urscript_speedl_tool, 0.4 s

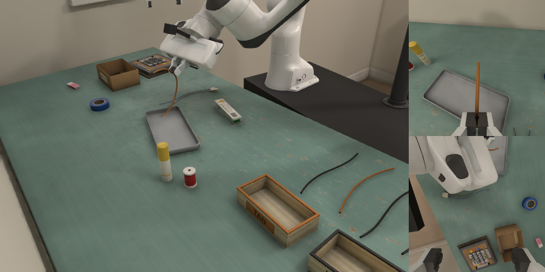R -133 203 1094, 2 99 -13, -95 -2 -31, 80. L -100 350 909, -60 59 -54, -67 0 74, 2. Camera 1331, -3 53 85, 100 5 0

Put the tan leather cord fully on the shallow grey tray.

speedl(in_tool([0.000, 0.000, 0.000, 0.00, 0.00, 0.00]), a=5) # right
rq_move(0) # right
speedl(in_tool([-0.047, -0.028, 0.044, 0.00, 0.00, 0.00]), a=5) # left
rq_move(254) # left
